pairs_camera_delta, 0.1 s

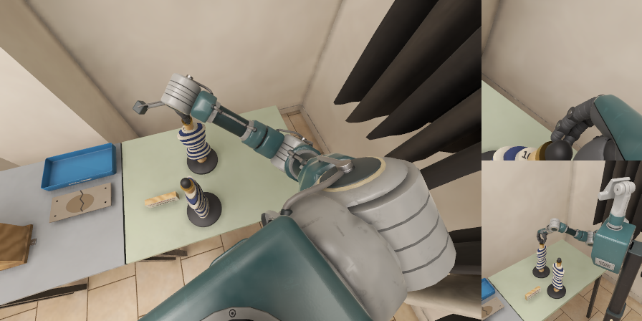R -186 -148 662, -1 44 90, -33 -85 41, 22, tips 13 28 124, 24 66 125, 6 65 125, -10 40 59, -22 40 53. Base. Head -34 63. Camera 853, 0 -45 -89

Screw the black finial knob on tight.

position x=+1 y=-1 z=+0 rotation rx=-0.1 ry=-13.1 rz=-27.0 grip=+3 thumb thumb_x=+0 thumb_y=-2 thumb_z=-1 index index_x=+0 index_y=+1 index_z=+0 middle middle_x=+0 middle_y=+2 middle_z=+0 ring ring_x=+0 ring_y=+0 ring_z=+0 little little_x=+0 little_y=+0 little_z=+0 | base forward=+0 left=+0 turn_left=+0.0
